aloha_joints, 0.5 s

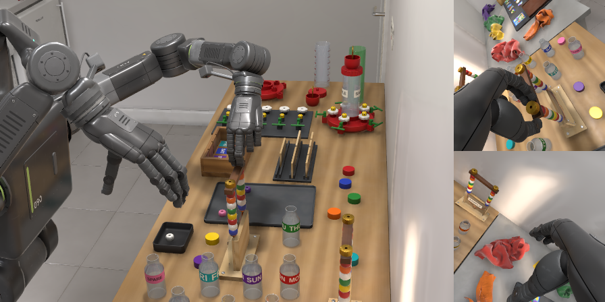R joints 134 59 -79 99 -87 103 -140, 436 -302 433, 0 0 -100, 100 0 0, 96, tips 15 -12 123, 21 106 124, 4 106 125, -13 107 122, -28 104 102. L joints 114 47 -94 87 130 -76 -50, 487 169 246, 0 2 -100, 0 100 2, 29, tips 15 -25 124, 23 -68 126, 6 -69 125, -10 -40 65, -22 -39 58. Torso joints 235. Base. Camera 745 -1081 914, -20 87 -46, 98 20 -5
[1.996, 0.818, -1.648, 1.519, 2.264, -1.332, -0.878, 0.30, 0.015, -0.025, 0.124, 0.023, -0.068, 0.126, 0.006, -0.069, 0.125, -0.010, -0.040, 0.065, -0.022, -0.039, 0.058, 2.346, 1.024, -1.375, 1.721, -1.519, 1.790, -2.438, 1.00, 0.015, -0.012, 0.123, 0.021, 0.106, 0.124, 0.004, 0.106, 0.125, -0.013, 0.107, 0.122, -0.028, 0.104, 0.102, 0.235, 0.000, 0.000, 0.000]

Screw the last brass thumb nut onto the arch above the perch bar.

[2.331, 0.903, -1.982, 1.921, 1.743, -0.962, 0.411, 0.30, 0.015, -0.025, 0.124, 0.023, -0.069, 0.126, 0.006, -0.069, 0.125, -0.010, -0.040, 0.066, -0.021, -0.039, 0.059, 2.347, 1.022, -1.375, 1.717, -1.520, 1.791, -2.441, 1.00, 0.015, -0.012, 0.123, 0.021, 0.106, 0.124, 0.004, 0.106, 0.125, -0.013, 0.107, 0.122, -0.028, 0.104, 0.102, 0.234, 0.000, 0.000, 0.000]
